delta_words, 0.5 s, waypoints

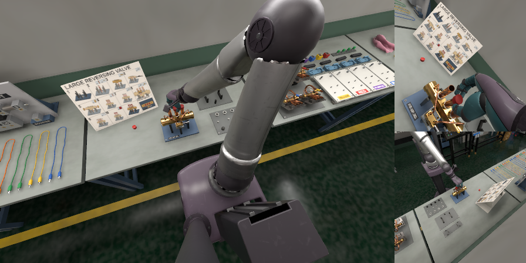R -114 612 455, -2 100 3, -67 -4 74, 20, tips 16 28 124, 25 63 125, 8 63 125, -11 43 56, -22 42 51. Base. Camera 822, 0 89 46, 100 0 0

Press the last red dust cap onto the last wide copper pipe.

R down 1 tipaway 0 open 15t500494500i499509500m499509500r500498506l500498507 B500500500
